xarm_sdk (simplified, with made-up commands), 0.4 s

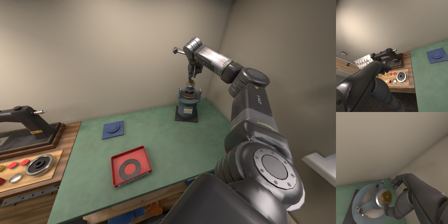R 470 -676 322, 0 0 -100, 30 -95 0, 55, tips 13 12 124, 24 82 125, 7 82 125, -10 41 61, -21 39 56. L 531 146 418, 0 0 -100, -100 0 0, 96, tips 15 12 123, 21 -106 124, 4 -106 125, -13 -107 122, -28 -104 102. Base. Head -44 40. Camera 58 -61 650, 54 -53 -65, -69 -72 1
right.set_servo_cartesian([470.3, -676.3, 322.3, 180.0, 0.0, 17.5])
right.set_gripper_position(491)
right.move_thumb(12.7, 11.8, 123.7)
right.move_index(24.2, 82.3, 125.3)
right.move_middle(6.7, 82.3, 124.9)
right.move_ring(-10.1, 40.7, 61.0)
right.move_little(-21.3, 39.1, 55.9)
left.set_servo_cartesian([530.7, 146.0, 418.1, 179.9, 0.1, -90.0])
left.set_gripper_position(850)
left.move_thumb(15.1, 12.0, 123.1)
left.move_index(21.1, -105.6, 124.2)
left.move_middle(4.0, -106.2, 125.3)
left.move_ring(-12.5, -106.9, 121.5)
left.move_little(-28.1, -104.4, 102.2)
base.move(0.0, 0.0, 0.0)
head.move(-44.0, 40.3)

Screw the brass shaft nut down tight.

right.set_servo_cartesian([426.8, -633.3, 364.5, 179.9, 0.0, 17.5])
right.set_gripper_position(757)
right.move_thumb(14.7, -3.2, 123.7)
right.move_index(24.2, 97.3, 125.3)
right.move_middle(6.7, 97.3, 124.9)
right.move_ring(-10.0, 39.3, 64.7)
right.move_little(-21.3, 39.1, 57.9)
left.set_servo_cartesian([530.5, 145.9, 418.3, 179.9, 0.1, -90.0])
